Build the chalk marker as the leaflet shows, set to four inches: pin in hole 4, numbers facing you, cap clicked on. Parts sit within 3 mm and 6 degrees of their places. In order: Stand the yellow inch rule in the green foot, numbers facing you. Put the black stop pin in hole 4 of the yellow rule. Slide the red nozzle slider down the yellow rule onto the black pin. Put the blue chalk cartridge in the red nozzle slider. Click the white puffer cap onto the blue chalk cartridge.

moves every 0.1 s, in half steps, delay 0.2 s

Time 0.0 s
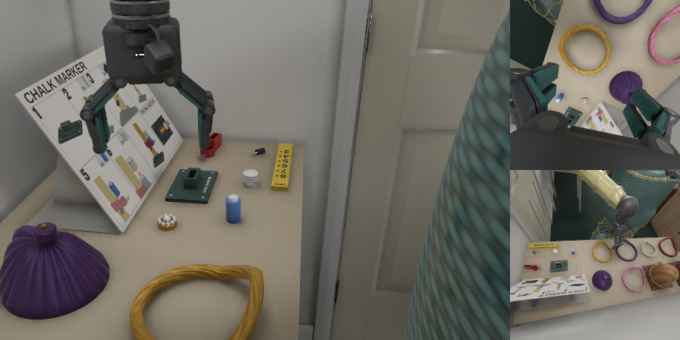C528 R466559383500600500401500487112e574493435

hold
B500500506
B500500521
R498500498 B500500538
B500500551
B500500554
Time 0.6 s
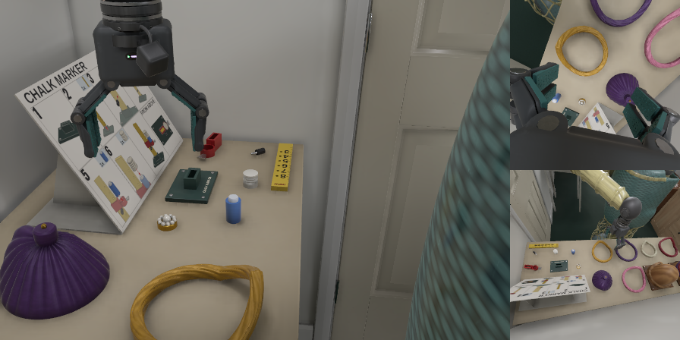C528 R460559374500600500402500479112e566493435

R500500498 B500500548
B500500534
B500500516
R502498504
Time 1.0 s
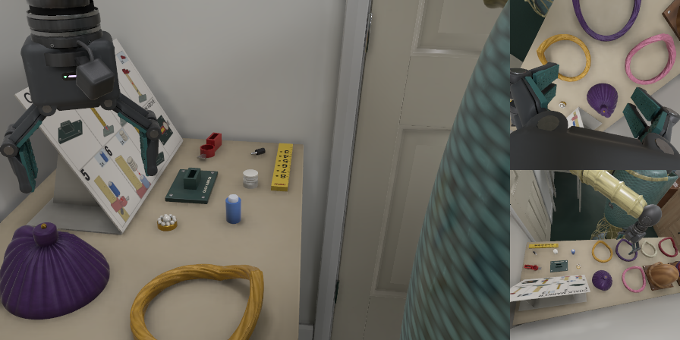C528 R452559360500600500405500467112e547492432

hold
hold
hold
R506504510500502500460
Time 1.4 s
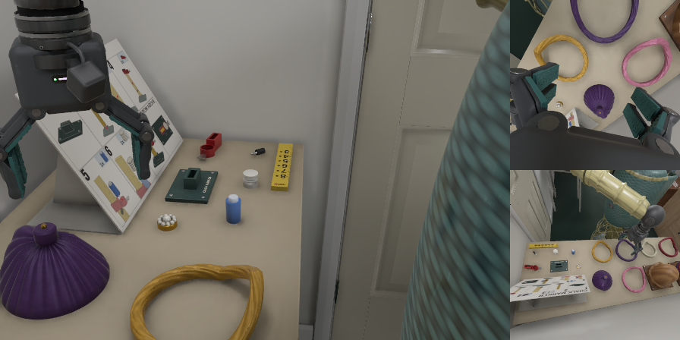C528 R452559360500600500406500467112e547493433

R514508528502502500460
R524516552502504500460
R534524572502506500466
R544530592502508500500
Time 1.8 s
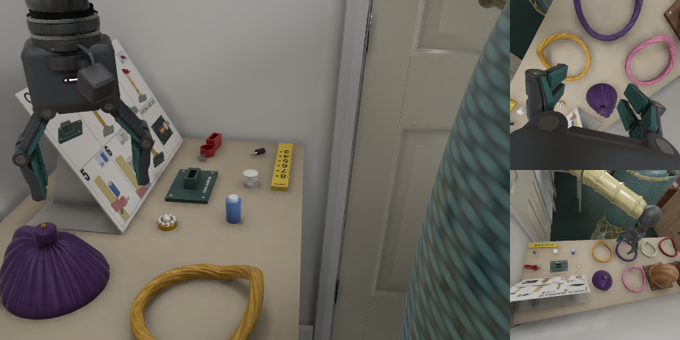C528 R455562368500600502405500469065e551493436

R550532604504510500500
R552536610506512498500
R550536608506510498500
R550536608504510500500
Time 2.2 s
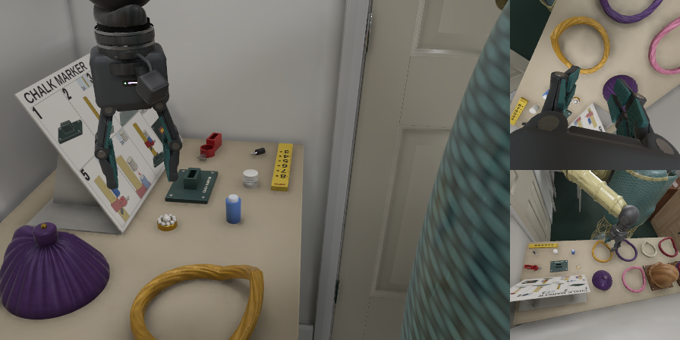C528 R466569391500600505403501477060e567496446

R552536610504510500500
R552534610504510500500
R550534606506510500500
R550536606506510500500
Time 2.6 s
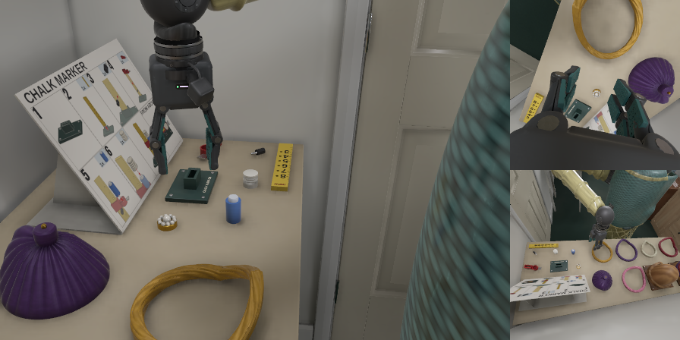C528 R477577415500600507401501484060e585500455

R550536608506510500500e572524522
R550536608504510500500e570528520
R550534608504510500500e566526516
R550534608506510500500
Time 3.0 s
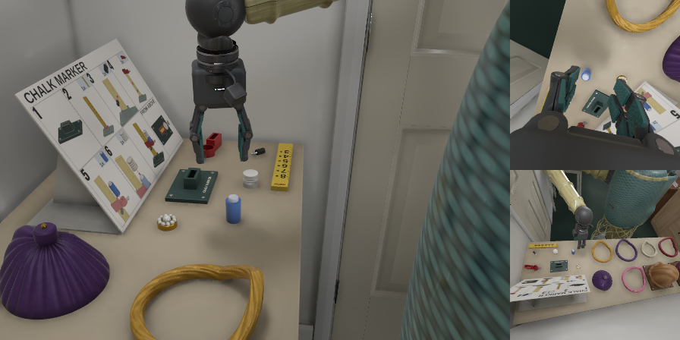C528 R488585439501600510400501492060e601506460

R550534608506510500500
R550536608506510500500
R550536608506510500500
R550536608506510500500
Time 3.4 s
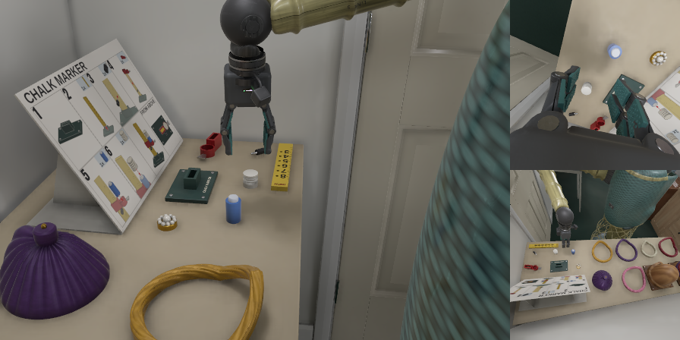C528 R499593463501599513400501499060e614510462

R550534608506510500500
R550534608506510502500e544528504
R548536606506510502500e538532504
R544538596504510500500
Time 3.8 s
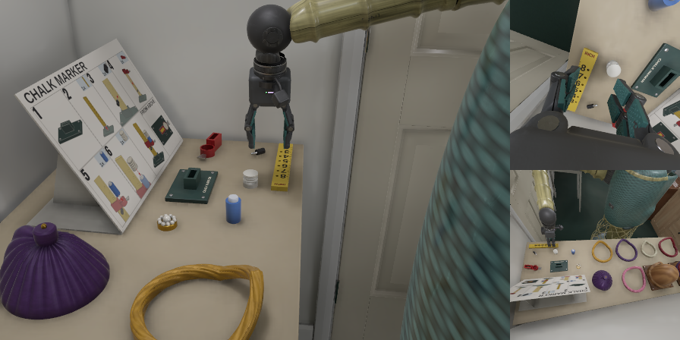C528 R510601487502599517400501507060e624516463

R536538580504508500500
R522538554
R512536530504504500500
R504526512
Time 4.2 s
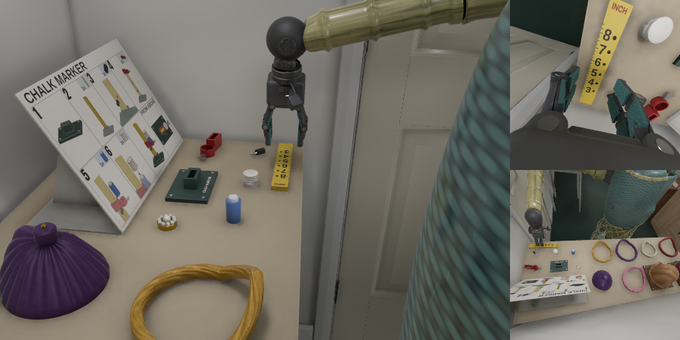C528 R517608501503598518401501511060e629522464

R500514502
hold
hold
hold
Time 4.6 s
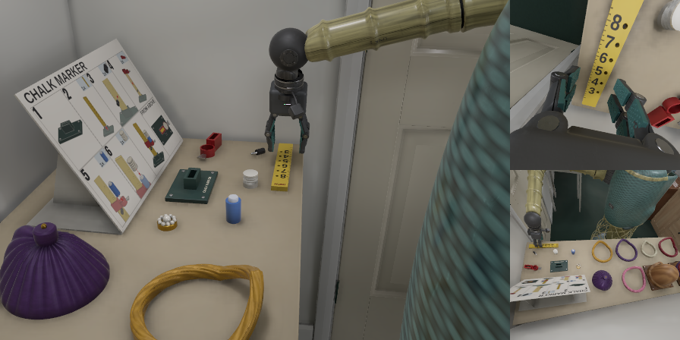C528 R518612503503598519401500513060e629523464

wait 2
R500500500
R500502500
R498506498
R496514496
R492524496500500502500
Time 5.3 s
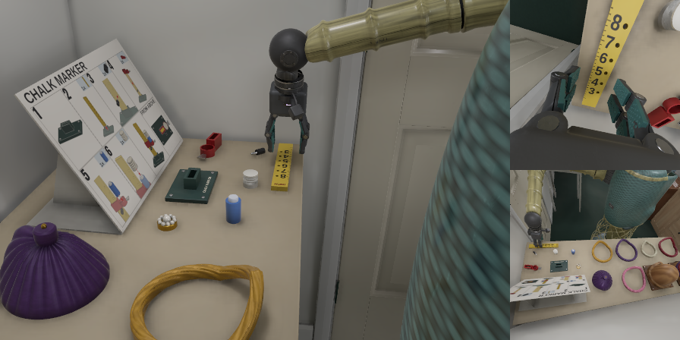C528 R518613503503598519401500513060e628523464

R492530496
R494528498
R496522498
R498514498
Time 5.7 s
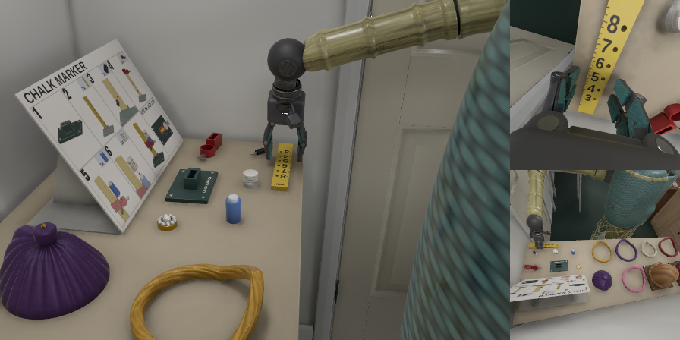C528 R516619502502598519401500513060e627526464

R500508500
R500504500498500500500
hold
R500500500500500500500
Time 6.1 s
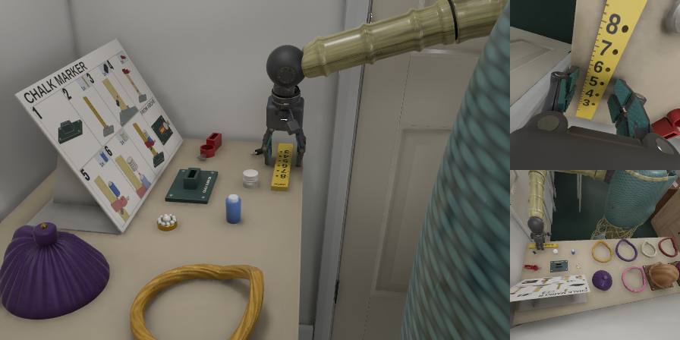C528 R516621502502598518401500513060e626528465

R500500500500500500460
R500500498500500500460
R500500498500500500460
R500498500500500500460
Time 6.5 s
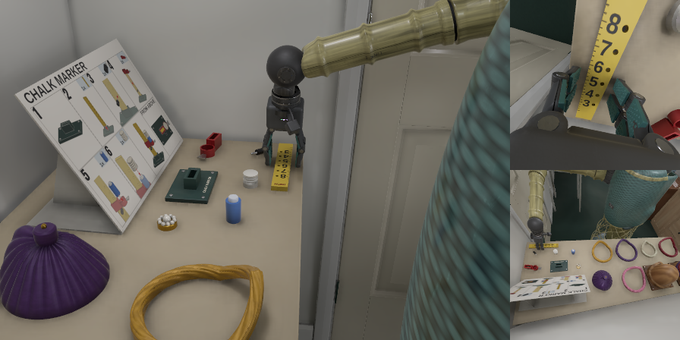C528 R516621502502598518401500513039e626528465

hold
hold
hold
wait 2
R498498498
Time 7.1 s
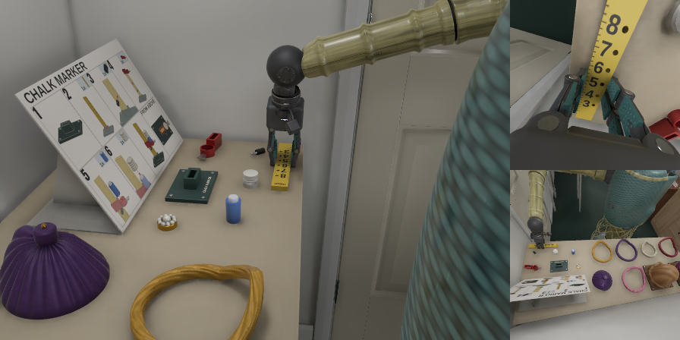C528 R516621502502598518401500513035e626528465

hold
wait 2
R500490500
R502478498500502502500e508498500
R506458494500506508500
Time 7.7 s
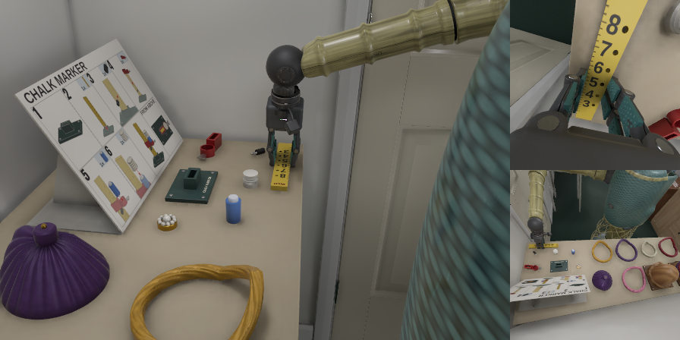C528 R516620502502598518401499513035e626527465

R508442488500514518500
R500434480498526532500
R482436472496536544500
R460450466490544554500
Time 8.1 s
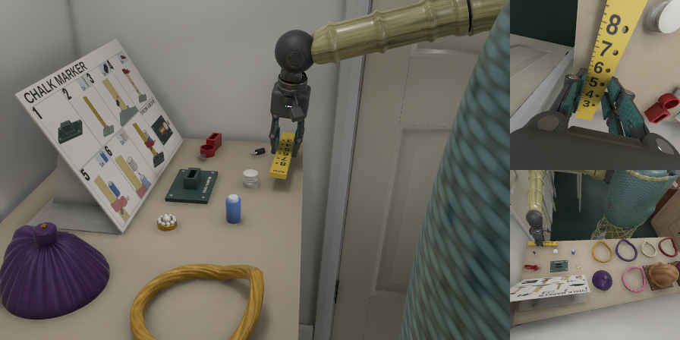C528 R517609500491598519404486524035e636524463

R442464462484548560500e558540492
R432472462478550564500e548554494
R428474462474548566500e540562494
R424472460468544566500e528570498
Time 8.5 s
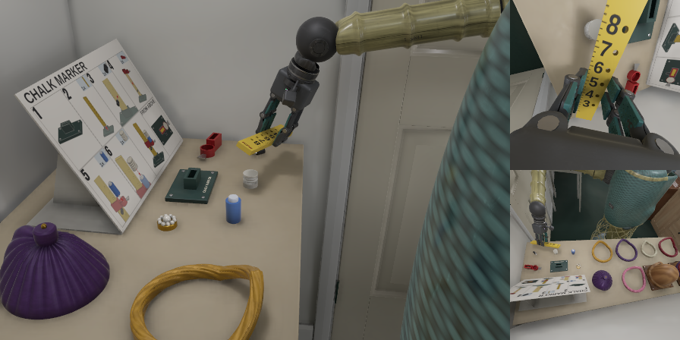C528 R506601492457588518432455557035e648531462

R424474458462538564500
R424470460458534566500
R424478460454532564500e504608492
R426474462452526562500e496622488
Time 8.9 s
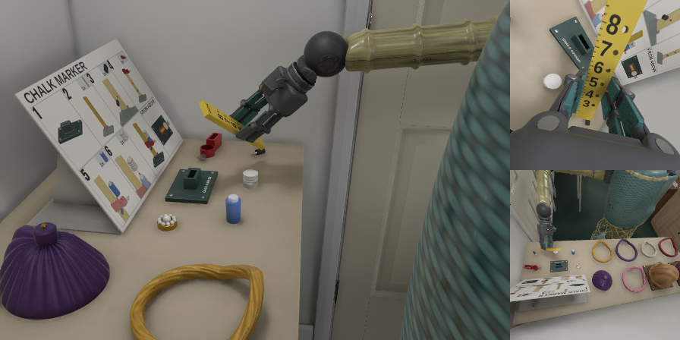C528 R488594482422561515482455587035e652546461

R430476462450520560500e486612486
R438482464454514556500e478610482
R446490470460510546500e474618476
R462504480470506532500e476596478
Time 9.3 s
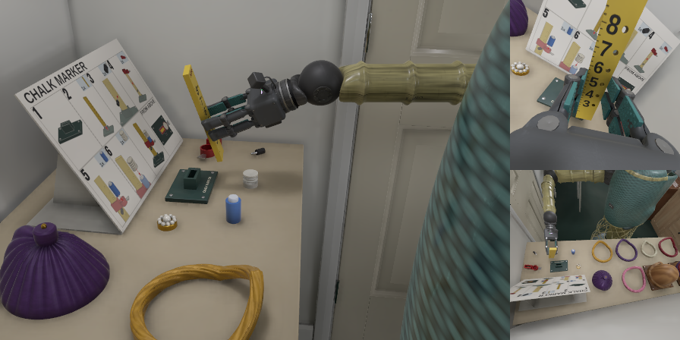C528 R474589475405529511507487599035e649569458

R476514488482504520500e484560484
R490514494492502510500e490534490
R496512496498500504500
R498508498
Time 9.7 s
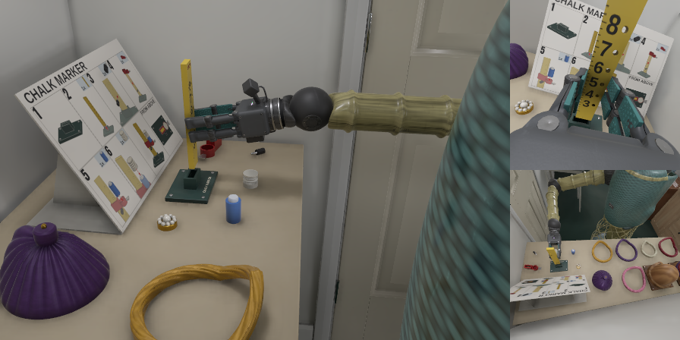C528 R470591473402518510510500599035e645583455

hold
hold
hold
R500500500
hold
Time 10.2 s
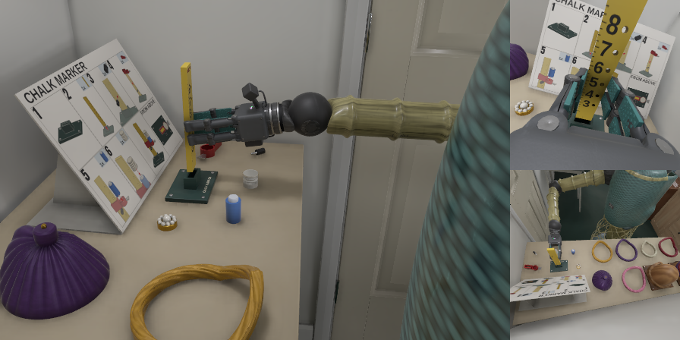C528 R469592472402518510510500599035e645584455

R500500500
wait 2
R500500500
R502502498
R504506498502500502500
R504508498
R502510498
R500510498
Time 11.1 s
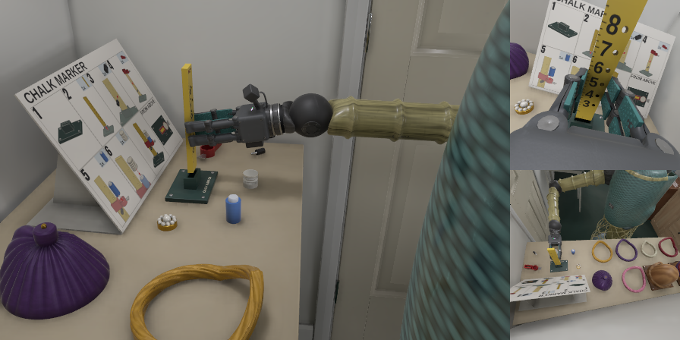C528 R470593472402517510510499599035e646585454

R498510500
R498510500
R500510500
R500512498
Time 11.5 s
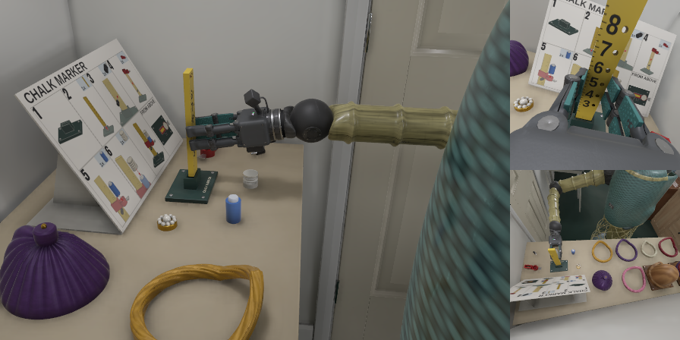C528 R470596472402517510510499599035e646587454

R502512498
R502508500
R502510500
R500510498
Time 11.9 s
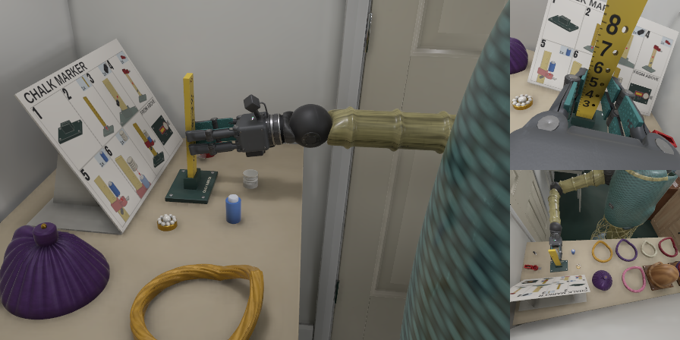C528 R470598472402516510510499599035e646588453

R500512498
R502510500
R502508500
R502506500
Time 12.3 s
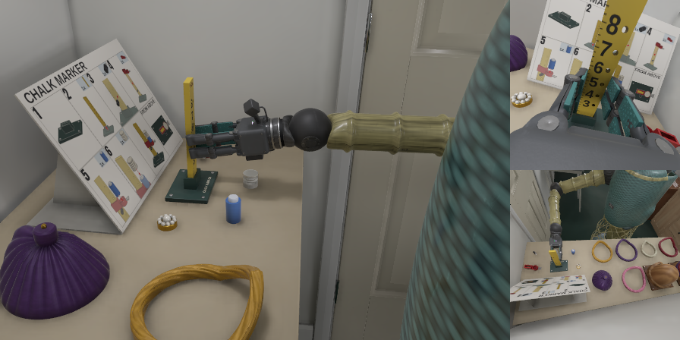C528 R470600472402517510510499599035e646589452

hold
hold
hold
R502502498500500498523
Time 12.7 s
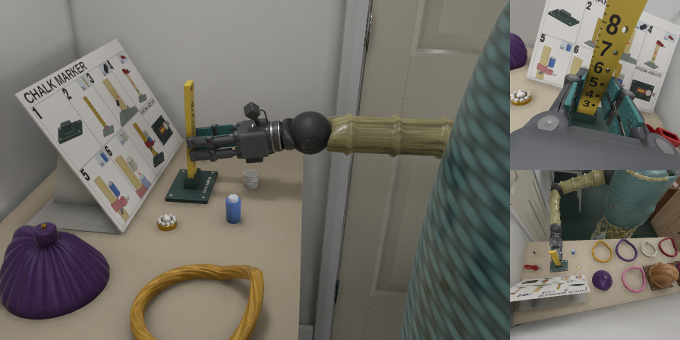C528 R470601472402517510510499599035e646590452

hold
hold
R498498500
hold
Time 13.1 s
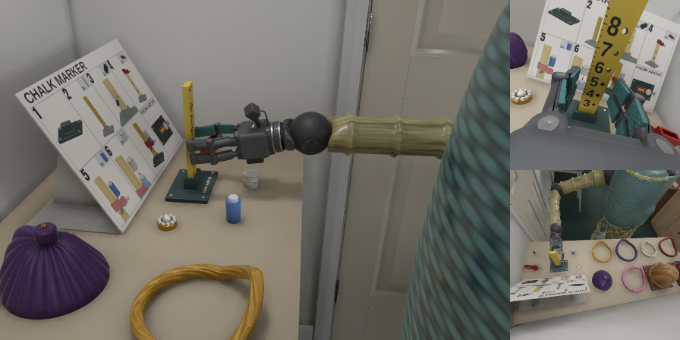C528 R470601472402517510510499599058e646590452

hold
hold
hold
R500500500
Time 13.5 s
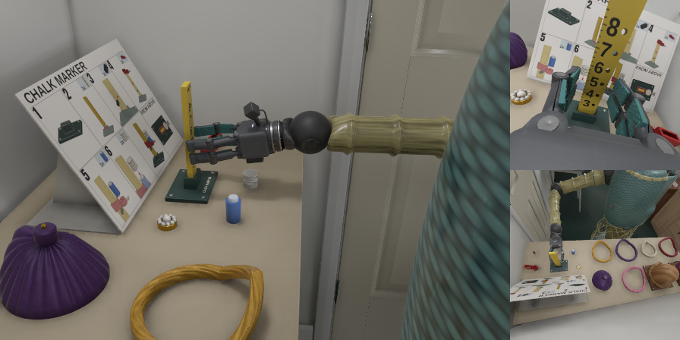C528 R470601472402517510510499599058e646589453

R502500500
hold
hold
hold
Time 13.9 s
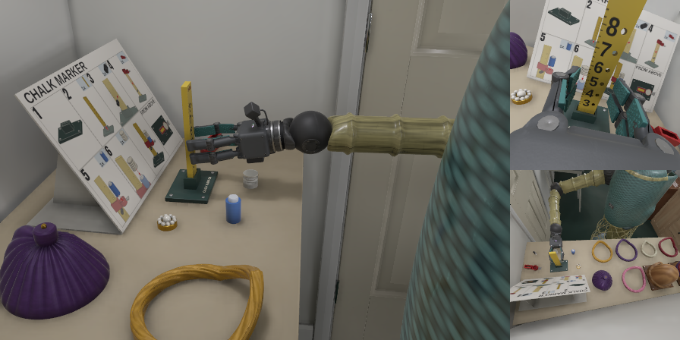C528 R470601472402517510510499599058e646589452

R506500498
R518498500
R532498508504504490500
R544500520512510478486
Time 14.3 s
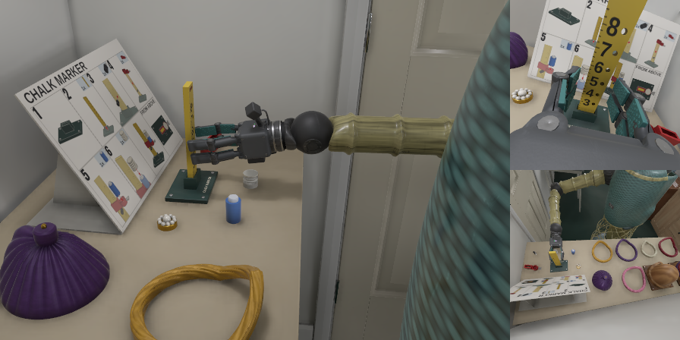C528 R472601472402517510510499599058e648589452

R552506542522514460500e524450512
R554512562528514442500e510414528
R554516578532508430500e488410532
R552520580530500424500e470412532
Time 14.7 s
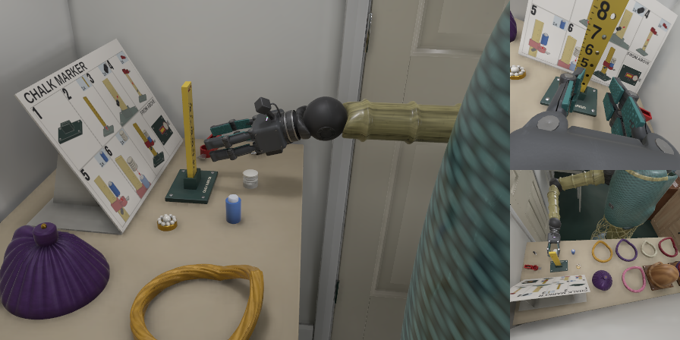C528 R483603481412541523517481597044e653579455

R552520580524490422500e458398534
R552518580516478422500e444388534
R552516580506470424500e436398528
R552516578492462426500e420420522
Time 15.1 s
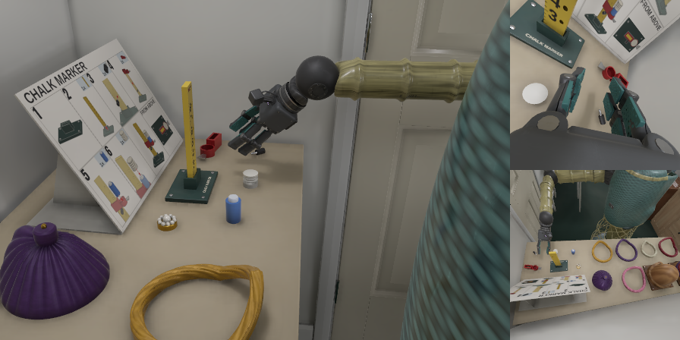C528 R496607501448581528487460590044e646558461

R548518576482460430500e402440518
R542522568476462440500e398462512
R534524552474470452500e404484506
R522526532480480468500
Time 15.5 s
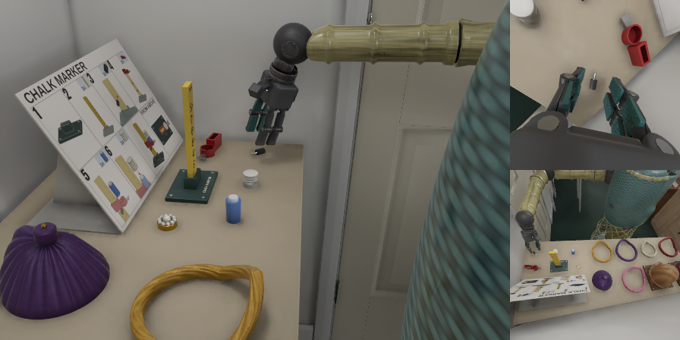C528 R507612516486599506448487584044e627546465

R510528518488490484500
R502522508496496492500
R498514500
hold
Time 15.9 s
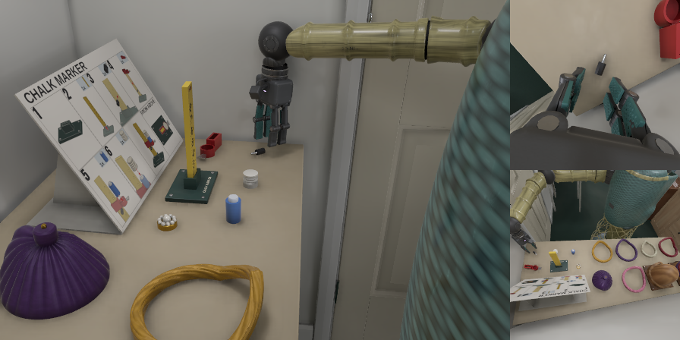C528 R509617519497600497441500581044e616546465

hold
R500500500
R502500500
hold
hold
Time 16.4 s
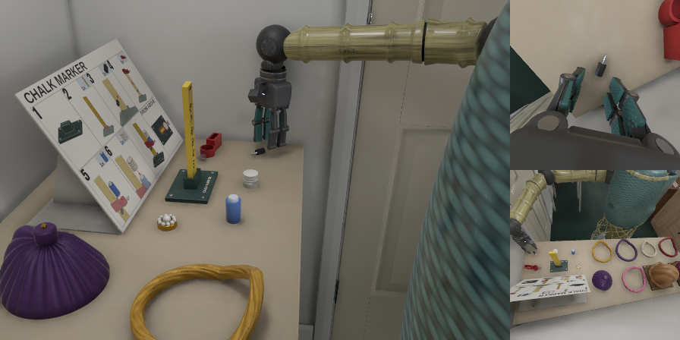C528 R509617519497600498441500581044e616547465

hold
R500500500
R500502500500502500500
R498506500500504500500
R498508500500506500500
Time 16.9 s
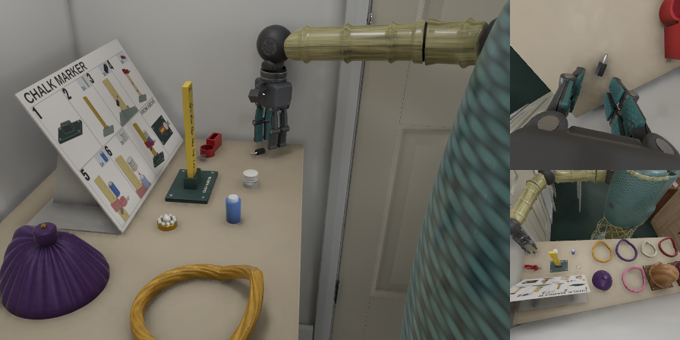C528 R509618519497600498442500582044e616547465

R498510498500506500500
R500510498500506500500
R500510500
R500510500
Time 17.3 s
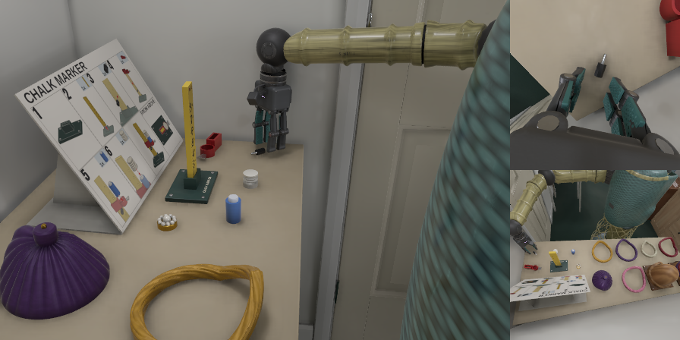C528 R509620519497600498445500584044e616548465

R498510500
R500510500
R500510500
R500508498
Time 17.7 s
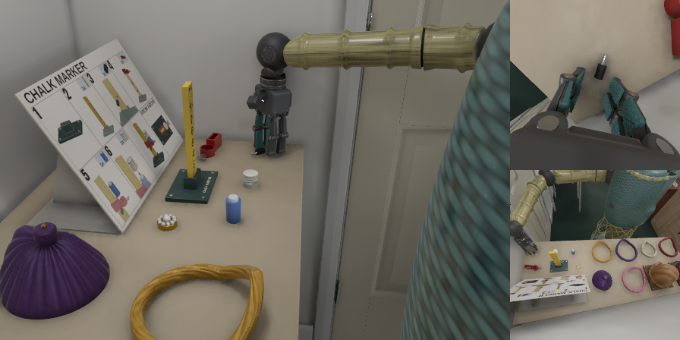C528 R509622519497600498446500584044e616549465

R500500500
R498500500
hold
hold
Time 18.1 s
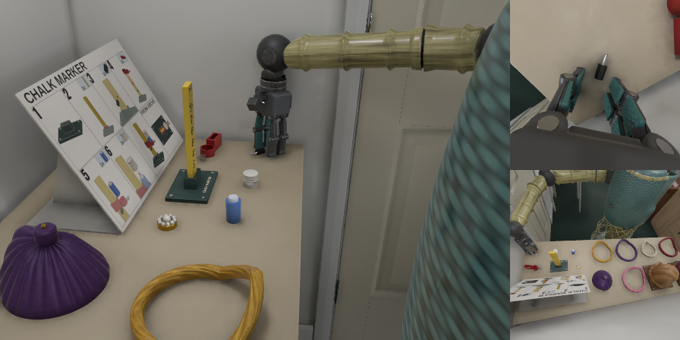C528 R509622519497600498446500584044e616549465

hold
R500500498
R500500498500500500460
R498500498500500500460
R498500500500500500460
R500500500
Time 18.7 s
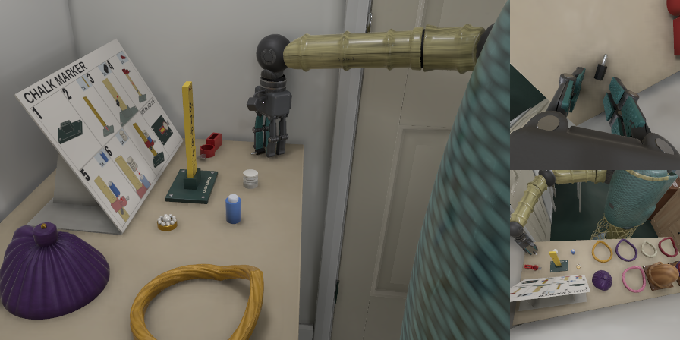C528 R508622519497600498446500584021e616549465

hold
hold
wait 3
R498492498
R498482494
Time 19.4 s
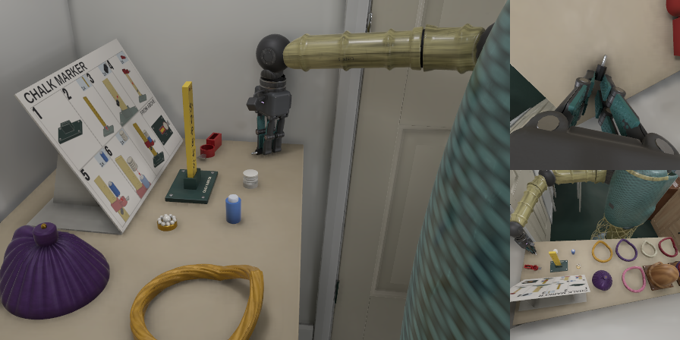C528 R508622519497600498446500584013e616549465

R494470478502506500500
R488464458506514500500
R478462428510524500500
R470464406510532500500
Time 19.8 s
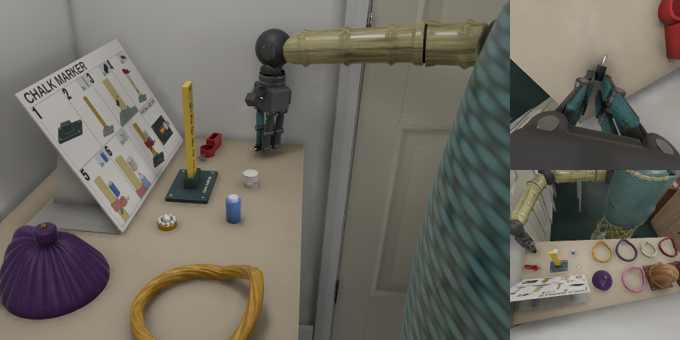C528 R506616513497600502452497588013e618545465

R466468390512536502500e506474502
R464470384514538502500e496478502
R462472386514540502500e480478500
R458472392514540504500e468480500
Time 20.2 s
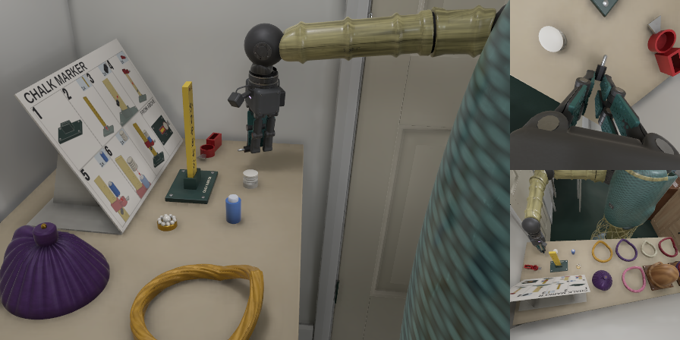C528 R499609489498599514478486597013e619539465

R452476412512538506500
R450476442512534506500
R450484470510526504500
R456488490506516502500
